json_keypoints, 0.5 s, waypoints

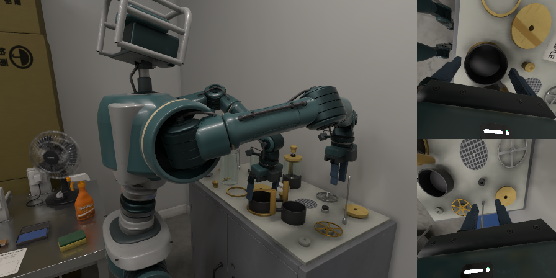R 609 -214 147, 0 0 -100, 100 6 0, 37. L 418 -49 77, 1 21 -98, 100 0 1, 107. Base. Camera -146 -695 487, 46 86 -23, 88 -48 -2
{"right": {"points": [608.9, -213.8, 266.8, 580.4, -215.7, 146.8, 637.7, -212.2, 146.9]}, "left": {"points": [417.1, -75.1, 194.2, 481.3, -49.4, 77.3, 354.2, -49.3, 76.7]}, "base": [0.0, 0.0, 0.000]}

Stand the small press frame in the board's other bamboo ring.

{"right": {"points": [588.0, -205.7, 334.3, 528.6, -210.6, 214.4, 647.1, -203.0, 214.1]}, "left": {"points": [428.1, -17.4, 290.2, 492.4, 7.9, 173.3, 365.3, 7.9, 172.4]}, "base": [-0.4, -0.2, 0.000]}
